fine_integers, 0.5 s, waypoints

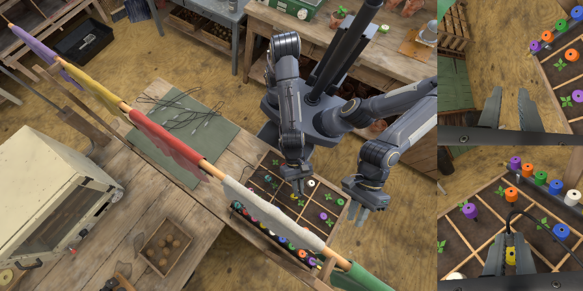R 515 159 180, 49 59 -64, 76 -65 0, 10. L 533 317 315, 65 36 -67, -37 -61 -69, 20. Base. Camera 785 18 1018, -28 -26 -92, -59 80 -5
51511,15901,18007,-23252,-10791,-10830,1042,53296,31727,31519,-22682,8310,-7134,1958,0,0,0

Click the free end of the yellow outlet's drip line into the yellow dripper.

51384,15826,16214,-23189,-10868,-10737,0,53307,31714,31514,-22735,8327,-7147,1958,6,-2,0
